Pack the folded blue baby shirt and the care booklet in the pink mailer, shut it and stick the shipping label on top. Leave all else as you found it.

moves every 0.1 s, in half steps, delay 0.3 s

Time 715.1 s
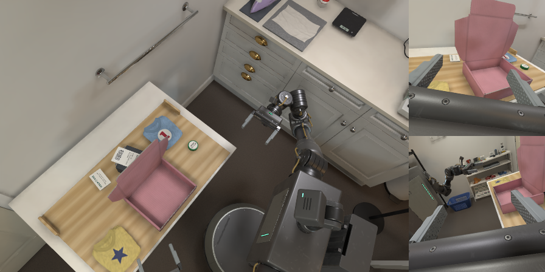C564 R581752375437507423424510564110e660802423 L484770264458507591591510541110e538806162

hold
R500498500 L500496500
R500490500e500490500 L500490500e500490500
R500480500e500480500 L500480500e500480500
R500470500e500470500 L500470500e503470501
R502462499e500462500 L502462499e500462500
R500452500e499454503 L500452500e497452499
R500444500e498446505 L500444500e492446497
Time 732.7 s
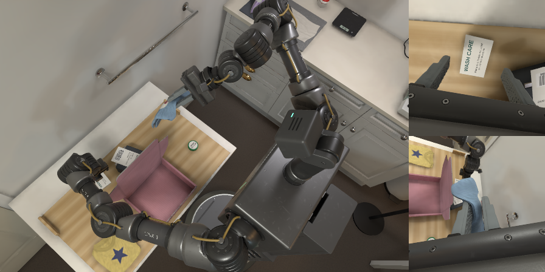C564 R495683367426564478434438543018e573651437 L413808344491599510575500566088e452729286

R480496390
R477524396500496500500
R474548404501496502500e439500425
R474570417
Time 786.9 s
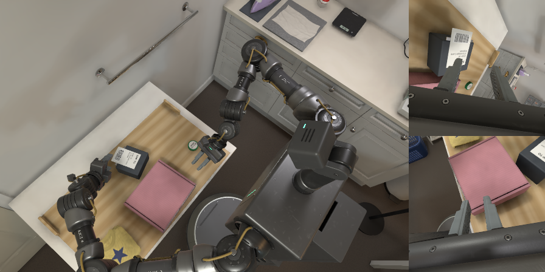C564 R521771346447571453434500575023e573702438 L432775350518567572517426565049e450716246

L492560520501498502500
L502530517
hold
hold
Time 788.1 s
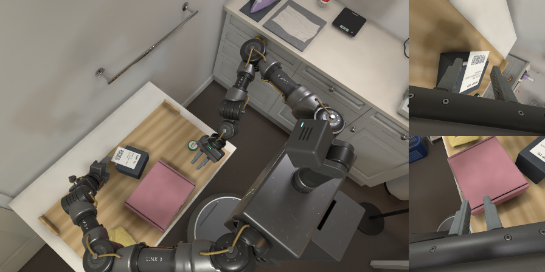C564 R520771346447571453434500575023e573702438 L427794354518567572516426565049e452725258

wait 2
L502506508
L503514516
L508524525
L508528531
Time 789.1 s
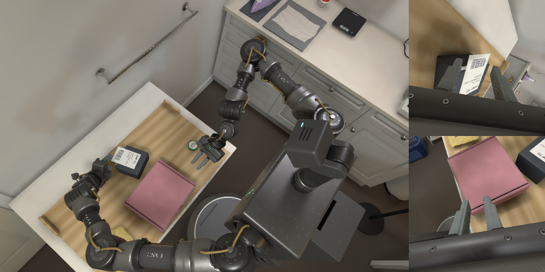C564 R520771346447571453434500575023e573702438 L428799359518567572516426565049e453727263

L503508507
hold
hold
L500500500500500500473
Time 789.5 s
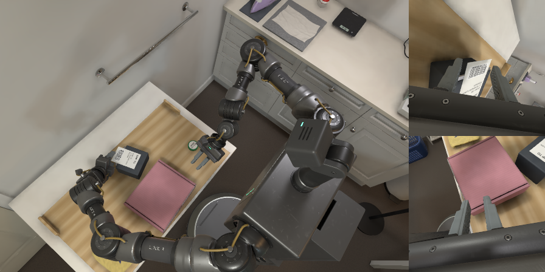C564 R520771346447571453434500575023e573702438 L429803364518567572516426565049e454730270

hold
hold
hold
hold
hold
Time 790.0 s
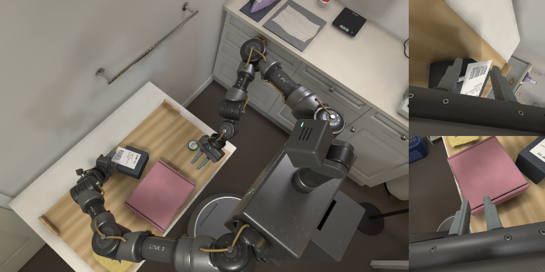C564 R520771346447571453434500575023e573702438 L429804364518567572516426565043e455730270

L500498500500500500478
hold
hold
L500500500
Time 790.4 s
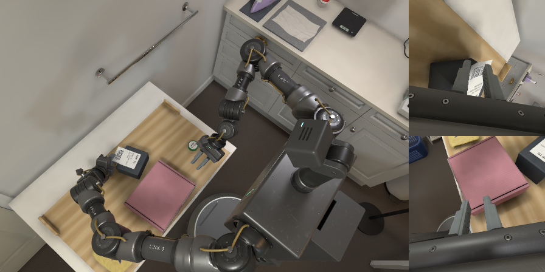C564 R520771346447571453434500575023e573702438 L429804364518567572516426565022e455730270

hold
hold
L502498499
L502492499
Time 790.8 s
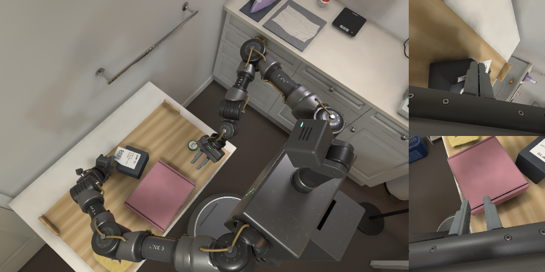C564 R520771346447571453434500575023e573702438 L429804364519567572516426565000e455730271

L504484498
L505476497
L508470498
L508464498
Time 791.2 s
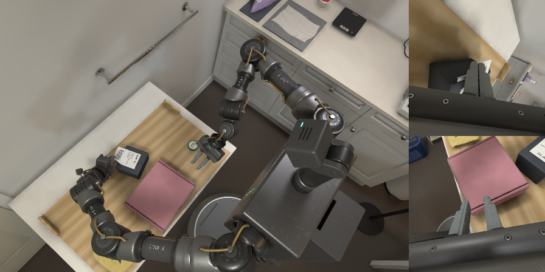C564 R520771346447571453434500575023e573702438 L429803364518567572516426565000e454730270

L508460498
L509458496
L511456495500500500500
L511450495
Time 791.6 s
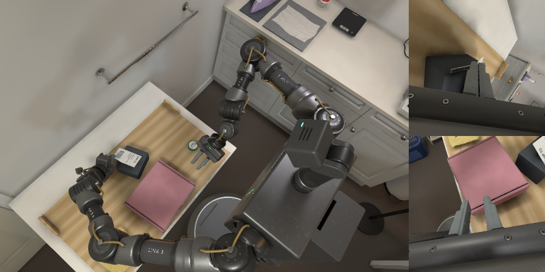C564 R520771346447571453434500575023e573702438 L431798364518567572516426565000e453727266

L510446497
L508448498
L504456500
L502474499
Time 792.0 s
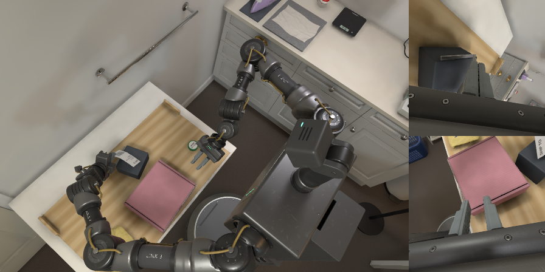C564 R520771346447571453434500575023e573702438 L432789363518567572516426565000e451724261

L500490500
hold
hold
hold
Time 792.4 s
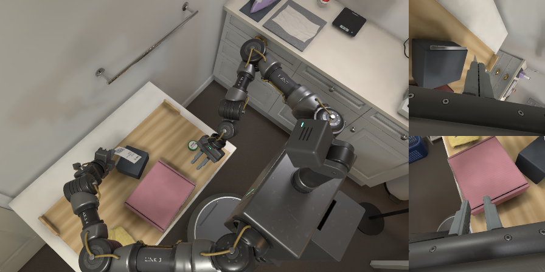C564 R520771346447571453434500575023e573702438 L433780363518567572516426565000e450720259

R489514490 L514500491500502500500
R476532478 L530502479500504500500
R459556462 L552506460500510500500
R448570452 L569508445500514500500
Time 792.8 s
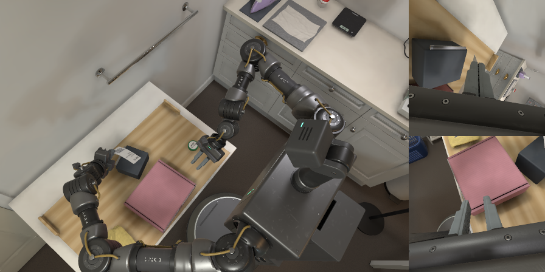C564 R520771346447571453434500575023e573702438 L433780363518567572516426565000e450720259

R454564455500502500500 L582510436500516500500
R467546467 L588508433500516500500
R484522485 L592508433500516500500e511496430
R496508495 L592508433500518500500
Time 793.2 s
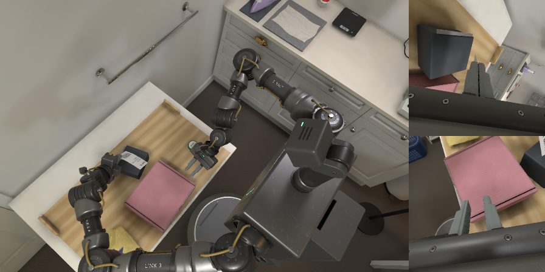C564 R513781340447571453434500575023e566712432 L443781356522567571520426564000e451721250

L589508435501518497500
L583510438501516497500
L563506452500512500500
L542504467500508500500
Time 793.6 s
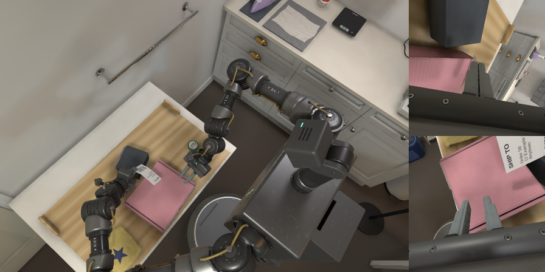C564 R509787335447571454434500576023e563718427 L460783343529567568527426561000e453721236

L522502485
hold
L501500502500502500500
hold
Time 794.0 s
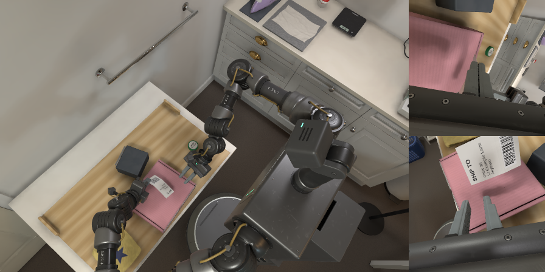C564 R509787335447571454434500576023e563718427 L473784333535567566532426559000e456721227

hold
L500516500
L500534500
L501548502
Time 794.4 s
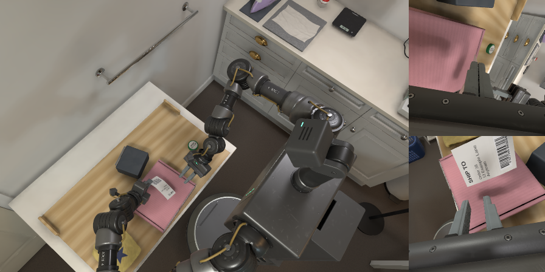C564 R509787335447571454435500576023e563718427 L475784332536567565533426558000e456721227

R499500498 L500550500
R489510492 L497546495
R478520482e481512478 L494540487500498500500
R468532471e473520466 L490532485
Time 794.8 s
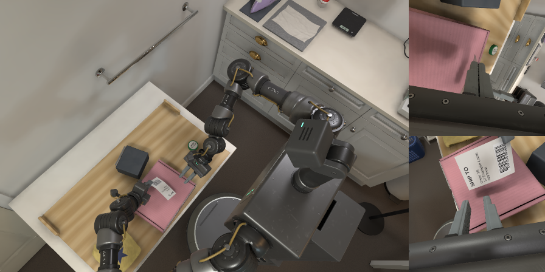C564 R509787335447571454435500576023e563718427 L474790332536567565533426558000e456724228

R461538465 L491528482
R459540464 L491524486
R459540466 L495524489
R463540469 L497520493
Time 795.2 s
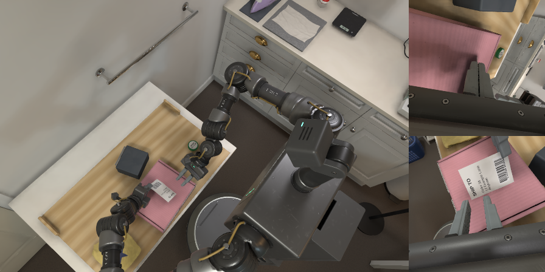C564 R505791332447571454434500576023e560721423 L474798330536567565532426559000e458728228

R470538474 L497518495
R481532483
R491526491
R499522498 L500500500
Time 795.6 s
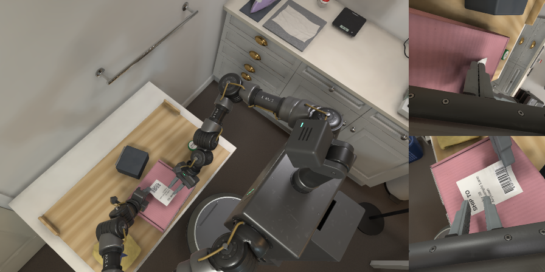C564 R497799325447571454434500576023e555727414 L472803328536567565532426558000e459729227

R501518502
R501512502 L502496504
L503492505500500500512
L504490509
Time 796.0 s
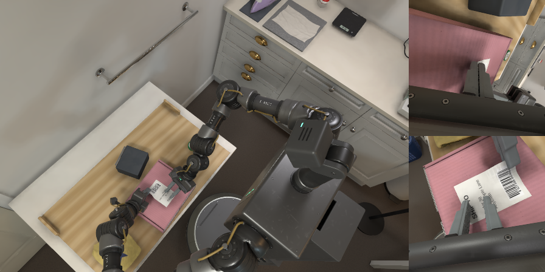C564 R494805323447571454434500575023e554731410 L472804328536567565532425558000e459730227

L504490509500500500519
L504488509
L504488509500500500509
hold
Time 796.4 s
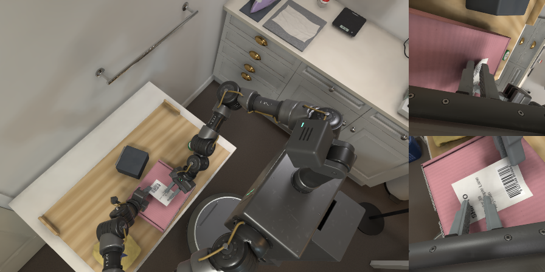C564 R494806323446570454435500576023e554732410 L472803329535567565532426559012e459729227

L501496502
L495498489
L487496477
L482498467
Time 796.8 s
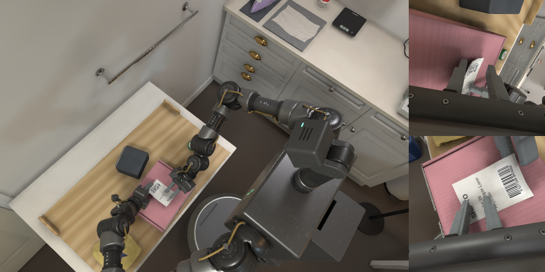C564 R494806323446570454435500576023e554732410 L473801330535567565532426558033e458729228

L481498465
L481498465
L482496471
L490498483
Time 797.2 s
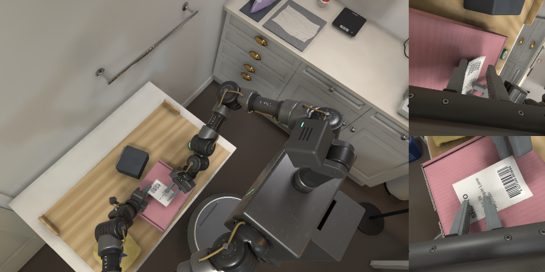C564 R494806323446570454435500576023e554732410 L471801326535567565532426558033e459727225

hold
L500500500
hold
hold
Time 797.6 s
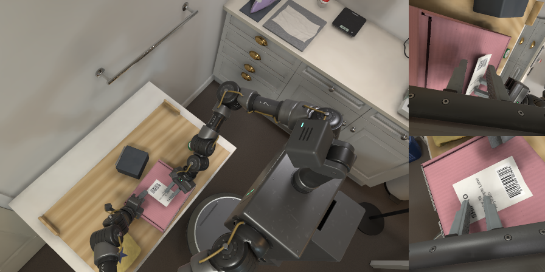C564 R494806323446570454435500576023e554732410 L468800321535567565532426559033e460725221

hold
R500492500 L496486491
R497482495 L487470477
R484476476 L474452459
R476484458 L465444446
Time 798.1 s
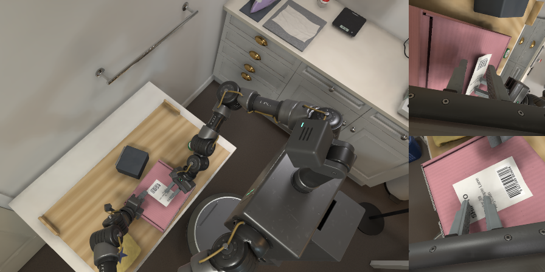C564 R494806323446570454435500576023e554732410 L468800320536567565532426558033e460725221

R473496458 L457440434
R480510467 L452438428500500500540
R490520485 L449438427499500498540
R498522496 L452440432499502498540
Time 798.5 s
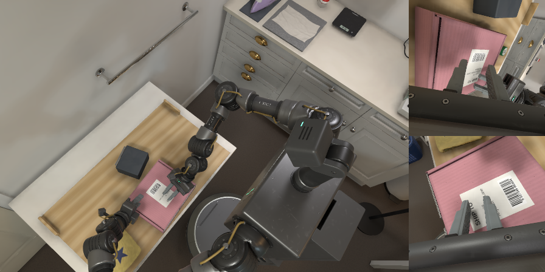C564 R491803319447571454434500576023e551731407 L464792314535567565532426559033e460718215

R501514502 L462452445500502500540
R501502502 L474466459
R499490503 L485484478
R492478506
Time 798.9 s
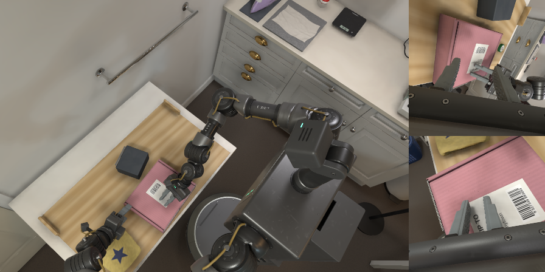C564 R488806315447571454434500576023e549733402 L453780299536567565532426559063e463708205

R473476517
R457486530
R448494536
R449496533
